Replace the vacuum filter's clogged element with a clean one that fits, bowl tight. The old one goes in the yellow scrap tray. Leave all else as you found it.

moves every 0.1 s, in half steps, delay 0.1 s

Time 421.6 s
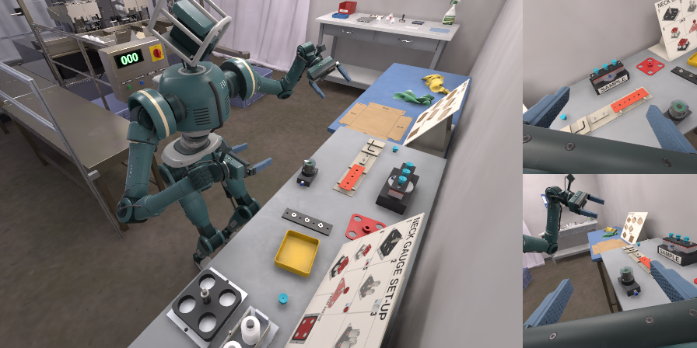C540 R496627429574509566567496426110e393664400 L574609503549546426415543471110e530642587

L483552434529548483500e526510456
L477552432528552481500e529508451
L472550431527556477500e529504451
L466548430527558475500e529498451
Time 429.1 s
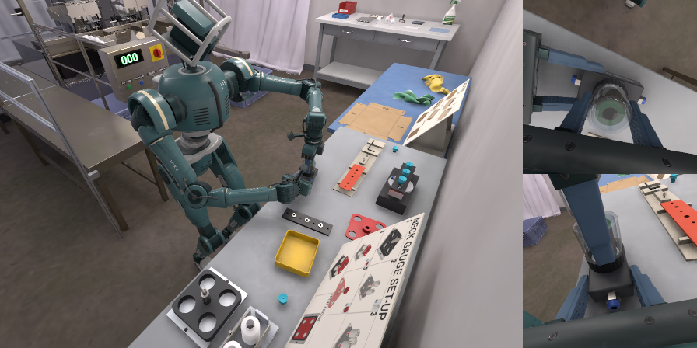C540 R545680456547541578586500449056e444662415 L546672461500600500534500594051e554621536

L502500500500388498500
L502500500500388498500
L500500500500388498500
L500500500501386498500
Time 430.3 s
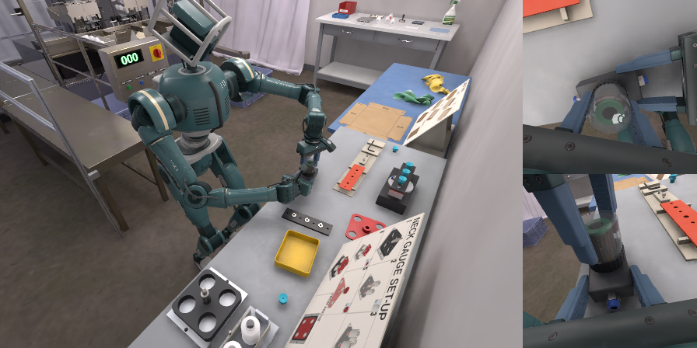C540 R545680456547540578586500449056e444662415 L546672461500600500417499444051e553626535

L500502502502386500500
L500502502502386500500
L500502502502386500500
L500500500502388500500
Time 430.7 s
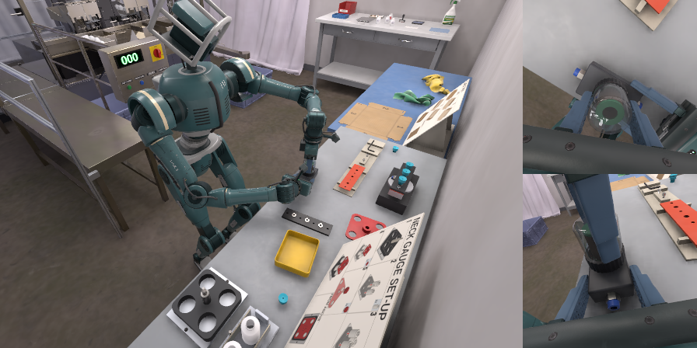C540 R545680456547541578586500449056e444662415 L546672461500600499486499401051e552629535

L500502500502388500500
L500502502502388500500
L500502502502396500500
L500502502502434501500
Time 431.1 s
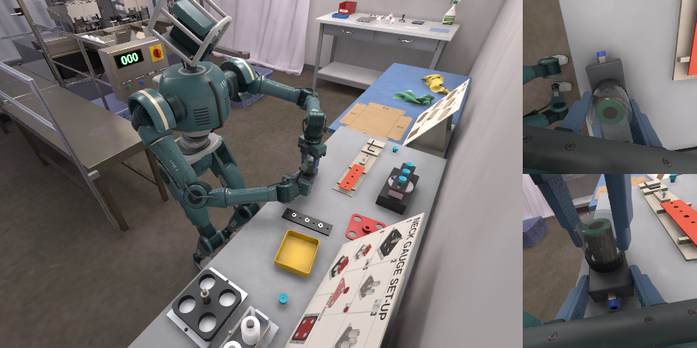C540 R545680456547541578586500449056e444662415 L546671461500600499571499430051e551632535

hold
hold
hold
L500502502502502501510
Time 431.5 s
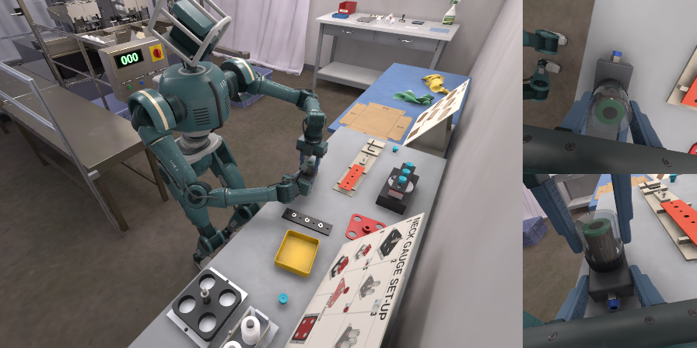C540 R545680456547541578586500449056e444662415 L546671461500600499583500445051e551632535

L500502502502512501509
L500502500502548501500
L500498498500588500500
L500498498500608500500
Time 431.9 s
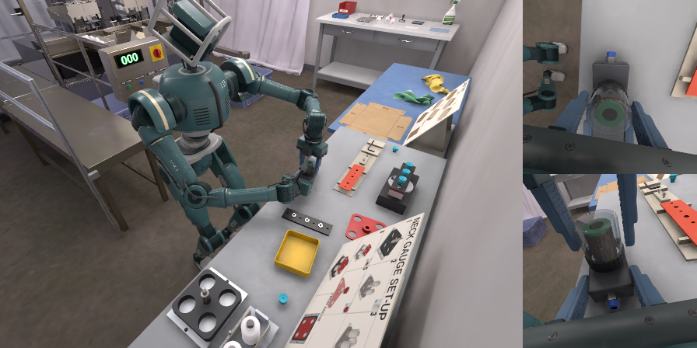C540 R545680456547541578586500449056e444662415 L546672461499600500568500426060e551632535

L500498500500612500500
L500500500500612502500
L500500500500612502500
L500500500500612500500
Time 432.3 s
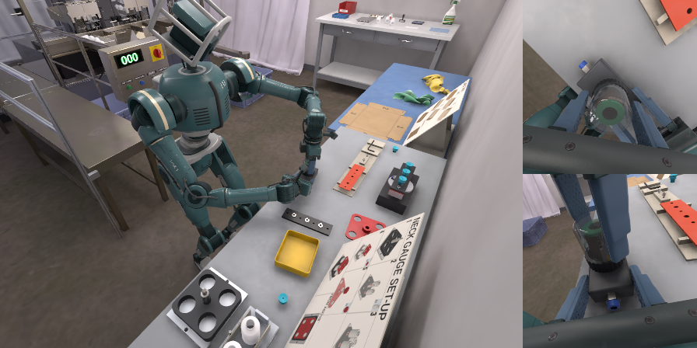C540 R545680456547541578586500449056e444662415 L546672461499600500492500400060e552629535

L500500500500614500500
L500500500500614500500
L502500500500612500500
L500500500500612502500
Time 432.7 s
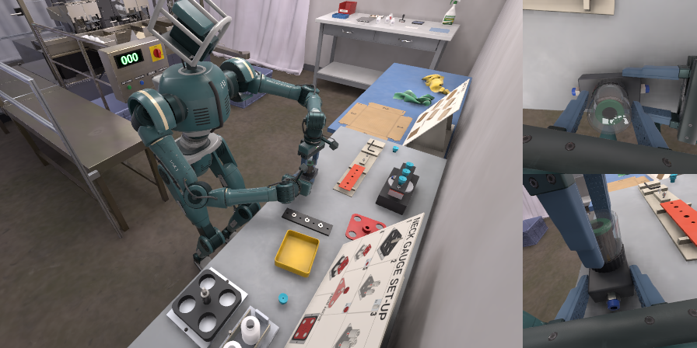C540 R545680456547541578586500449056e444662415 L546672461500600500420500440060e552627535

L500500500500612502500
L500500500500612500500
L500500500500614500500
L500500500500614500500
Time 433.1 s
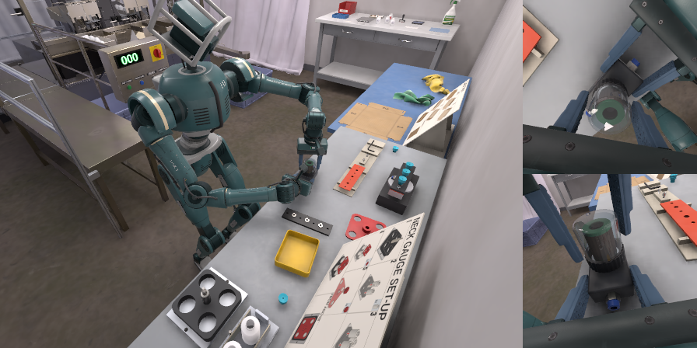C540 R545680456547541578586500449056e444662415 L546672461501600500402501518060e553625535

L500500500500612502500
L500500500500612502500
L500500500500612500500
L500500500500612500500
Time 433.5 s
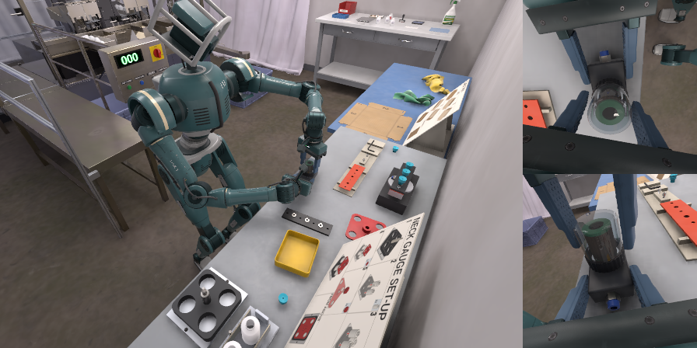C540 R545680456547541578586500449056e444662415 L546672461500600500448500585060e553623536

L500500498500612500500
L502500500500612502500
L500500500500604502500
L500500500500564500500
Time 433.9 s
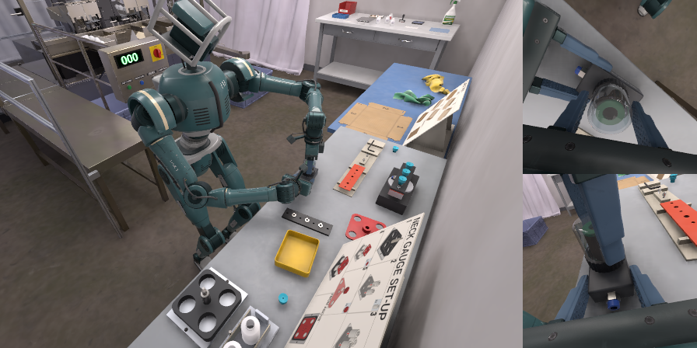C540 R545680456547541578586500449056e444662415 L546672461500600499527501596060e553622536

L500500500500524500500
hold
L500500500500500500480
hold
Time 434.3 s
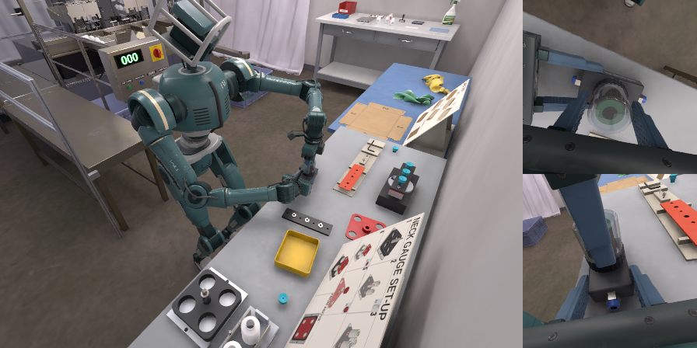C540 R545680456547541578586500449056e444662415 L546672461500600499545501589055e554622536

hold
hold
L500500500500492500500
L500500500500452500500
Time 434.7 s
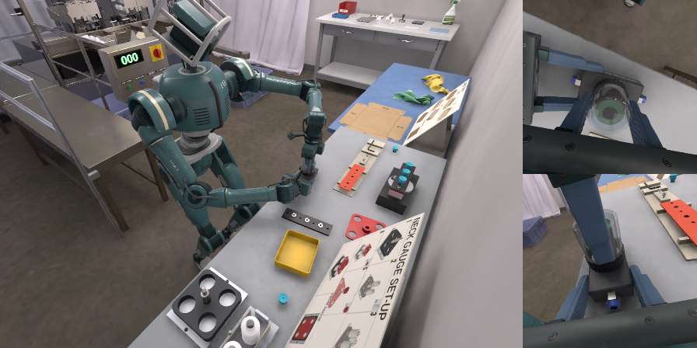C540 R545680456547541578586500449056e444662415 L546672461500600499545501589050e554622536

L500500500500412500500
L500500500500392498500
L500500500500388498500
L500500500500388500500e500500498
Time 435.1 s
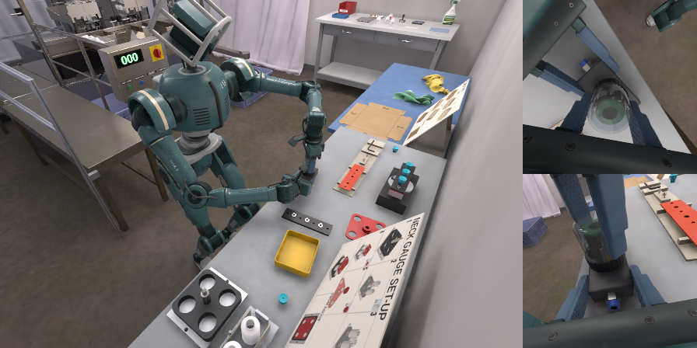C540 R545680456547541578586500449056e444662415 L546672461500600499483501598050e553623536

L500500500500388500500
L500500500500386498500
L500500500501386498500
L502500500501388498500
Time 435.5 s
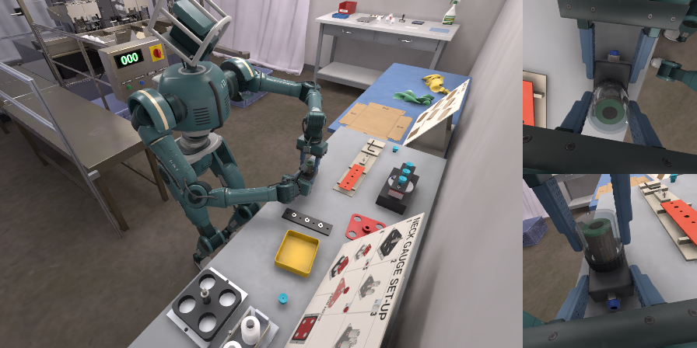C540 R545680456547541578586500449056e444662415 L546671461500600500415500553050e553623536

L502500500500388498500
L502500500500386498500
L502500500501386498500
L502500500501386498500
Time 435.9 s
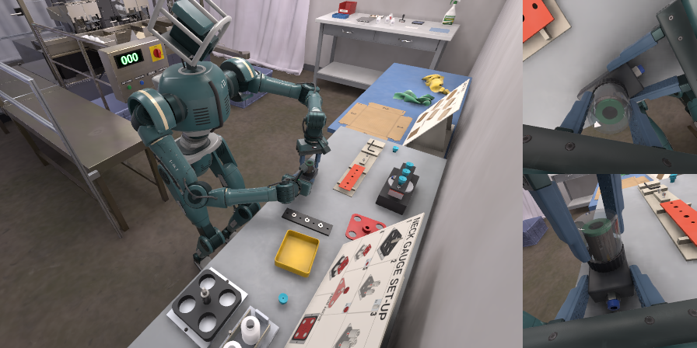C540 R545680456547541578586500449056e444662415 L546671461500600500404500473050e553625536

L502500500501388498500
L502500500501388498500
L502500500501386498500
L502500500501386498500
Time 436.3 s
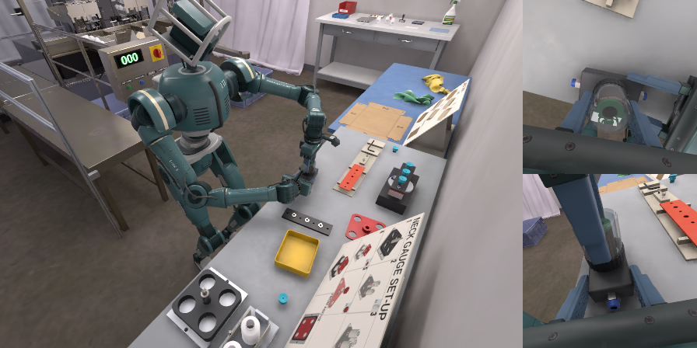C540 R545680456547540578586500449056e444662415 L546671461500600500455500411050e552628535

L502500501502386500500
L502500501502388500500
L502500501502388500500
L500500502501388498500
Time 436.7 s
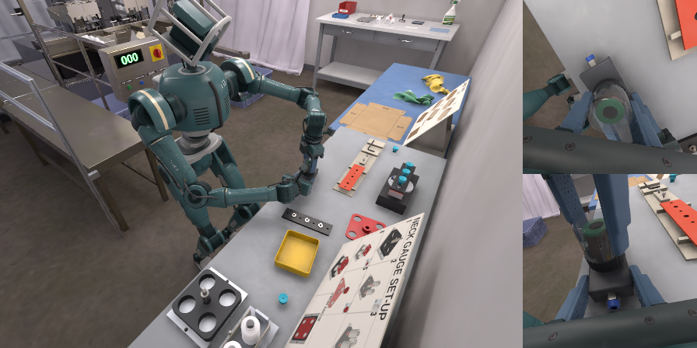C540 R545680456547541578586500449056e444662415 L546671461499600499546500411050e551631535

L500500502502394500500
L500500502502434500500
L502502501502474500500
hold
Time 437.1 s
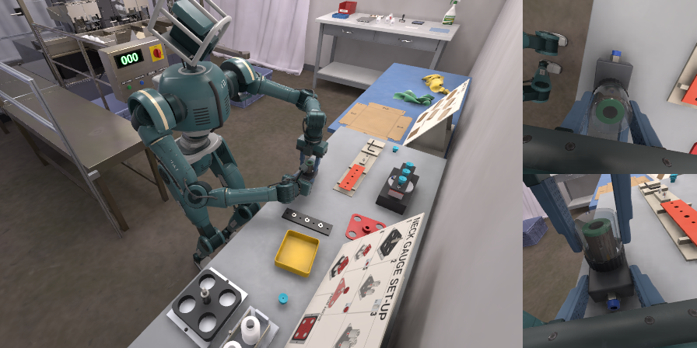C540 R545680456547541578586500449056e444662415 L546671461499600499583500444050e551633535

hold
L500502502502504500510
L500502502502512500500
L500500500502548500500
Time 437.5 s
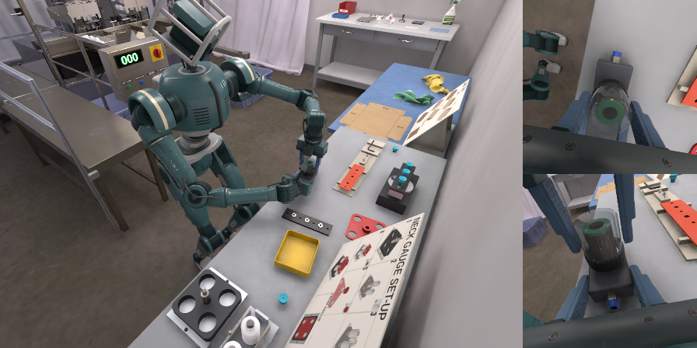C540 R545680456547541578586500449056e444662415 L546671461500600500582500443060e551633535

L500498498500588500500
L500500498500608502500
L500500500500612502500
L500500500500612500500
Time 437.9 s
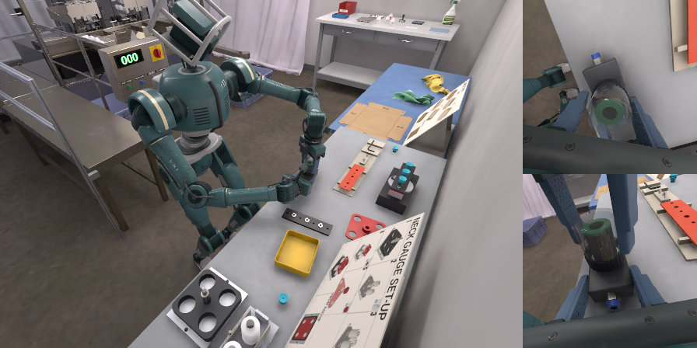C540 R545680456547541578586500449056e444662415 L546671461499600500533500405060e551631534

L500500500500612500500
L500500500500614500500
L500500500500612502500
L500500500500612502500
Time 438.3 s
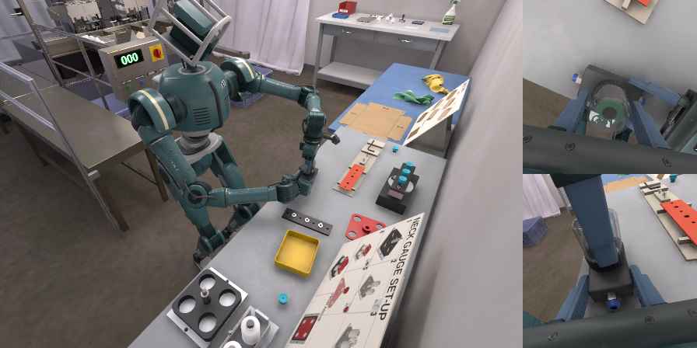C540 R545680456547541578586500449056e444662415 L546671461500600500452500412060e552628535

L502500500500612500500
L500500500500614500500
L500500500500614500500
L500500500500612500500
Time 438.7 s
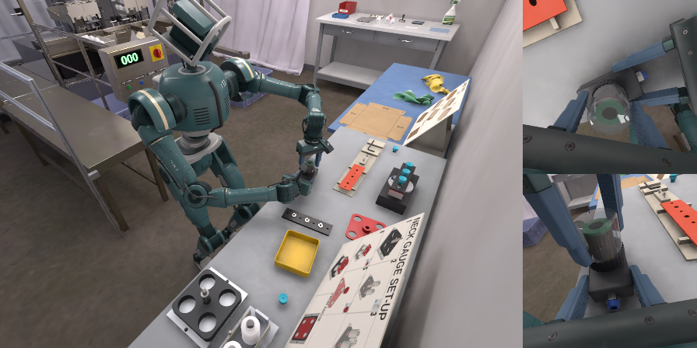C540 R545680456547541578586500449056e444662415 L546671461500600500403500477060e553626535

L500498500500612502500
L500500500500614502500
L500500500500614500500
L500500498500612500500
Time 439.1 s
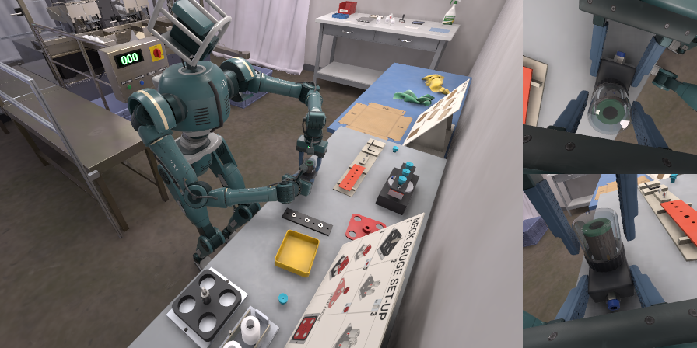C540 R545680456547541578586500449056e444662415 L546671461500600500418500557060e553624536

L500500498500612500500
L500500500500612502500
L500500500500612502500
L502500500500612500500
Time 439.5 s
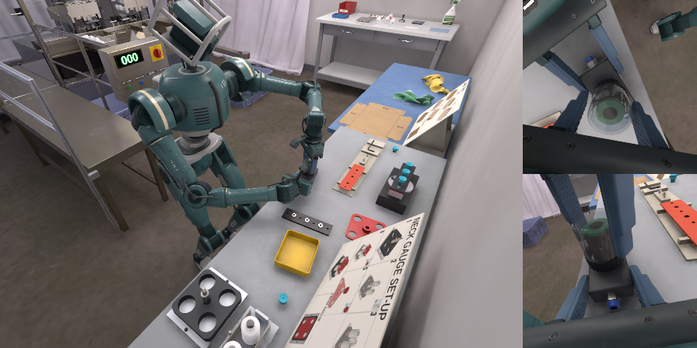C540 R545680456547541578586500449056e444662415 L546671461500600499487501599060e553623536

L500500500500604500500
L500500500502564500500
L500500500500524500500
L500500500500504500500
